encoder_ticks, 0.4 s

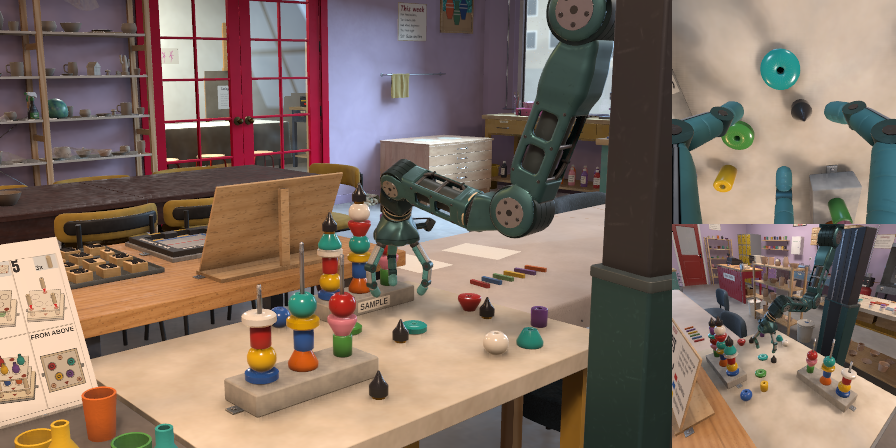R joints -22 12 92 -27 -76 -137, 484 108 110, -2 0 -100, -93 37 1, 88, tips 0 -52 152, 45 26 152, -46 26 152. Torso joints 783. Base. Camera -886 930 549, 88 -44 -19, -45 -89 -1
1803,2185,3097,1740,1187,494,88,0,-52,152,45,26,152,-46,26,152,783,0,0,2048

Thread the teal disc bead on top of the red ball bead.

1877,2177,2973,1714,1317,558,89,0,-52,152,46,26,152,-47,27,152,783,0,0,2048
